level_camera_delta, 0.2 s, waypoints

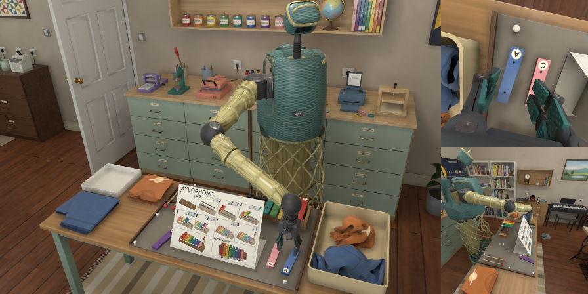R 236 1155 1198, 0 100 2, -88 -1 48, 59. Base. Camera 1266, -2 48 88, 100 5 0

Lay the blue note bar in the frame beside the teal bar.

R499528481499501501500 B500500500
